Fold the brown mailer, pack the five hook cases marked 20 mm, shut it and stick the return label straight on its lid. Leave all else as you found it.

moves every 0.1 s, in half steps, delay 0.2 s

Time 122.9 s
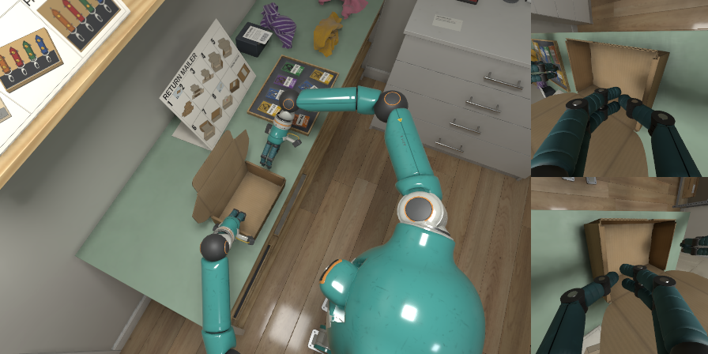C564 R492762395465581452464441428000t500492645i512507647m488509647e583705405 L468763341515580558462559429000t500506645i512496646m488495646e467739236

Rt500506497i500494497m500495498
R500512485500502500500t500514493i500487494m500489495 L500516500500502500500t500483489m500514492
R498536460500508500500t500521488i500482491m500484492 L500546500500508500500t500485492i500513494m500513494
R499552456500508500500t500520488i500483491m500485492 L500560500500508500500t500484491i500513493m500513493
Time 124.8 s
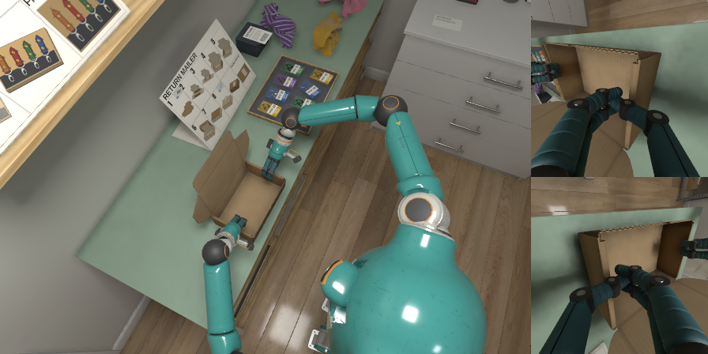C564 R491774388463581454461442429000t500505640i512502645m488503645e584710405 L468775341517580558459559431000t500496641i512496646m488496646e470745235

Lt500493497i500513494m500513494
Rt500508495 Lt500494497
R503494503501500496500t500506496i500488494m500489495e502486501 L503494497494500498500t500496498i500511495m500511495
R506458508505500495500e506464500 L503454488489500501500t500499499i500509496m500509496
R513440507512496493500t500504497i500492495m500492496 L501434480490498506500t500499499i500507497m500507497
R519446499520492489500t500495501i500501499m500501499 L502440469494498507500
R527476491525490484500t500486503i500510501m500509501 L503472457493498504500t500499499i500504498m500504498
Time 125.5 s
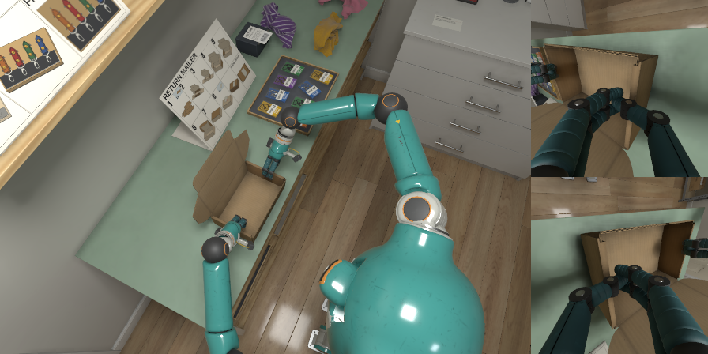C564 R492769389465583457460445427000t500503641i512501645m488502645e585704405 L468769340516583554458555428000t500498642i512498646m488498646e467740236

R528484487525490482500t500489504i500506502m500505502 L498476452493498502500t500505501i500499499m500499499
R536488482526490480500t500483505i500513502m500512502 L498476446493498502500t500510503i500494501m500494501
R543492478528490480500t500481504i500518502m500518502 L500480436491498504500t500508504i500496501m500496501
R551492472527488482500t500476501i500520500m500524500 L502484428491498504500t500514504i500491501m500490501
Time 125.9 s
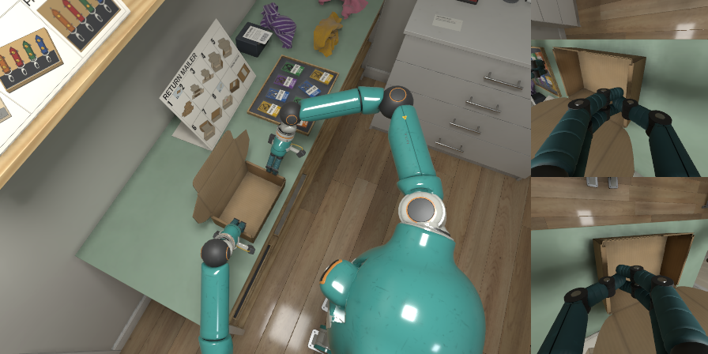C564 R498763388476592469460461417000t500497642i512505645m488506645e585699405 L468762331512585551457550425000t500500642i512497646m488497646e465736231

R557494465525488482500t500476500i500522500m500522500 L502486422491498504500i500491501m500491501
R563498457526490480500i500518500m500516500 L502488414491498504500
R567500451525490482500i500511500 L502488407491498504500t500502500i500498500m500498500e498482421
R548500465518492486500 L501490401493500502500t500505500i500495500m500495500
